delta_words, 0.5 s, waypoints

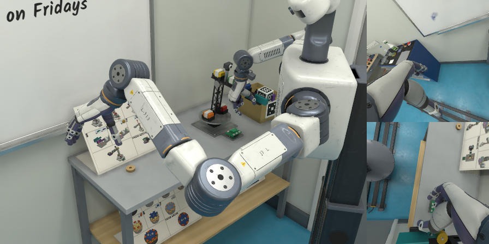R 286 816 1609, 57 81 14, -79 59 -20, 40, tips 16 9 124, 15 84 125, 6 44 74, -10 40 66, -22 39 59. L -219 557 910, 0 100 0, 98 0 -18, 96, tips 15 12 123, 21 -106 124, 4 -106 125, -13 -107 122, -28 -104 102. Base. Camera 1039, 1 48 87, 100 -1 0

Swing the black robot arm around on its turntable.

R right 82 away 65 ccw 23 open 3t497497500i500500500m500500499r500500500l501501499 L right 0 tipaway 0 B500500500
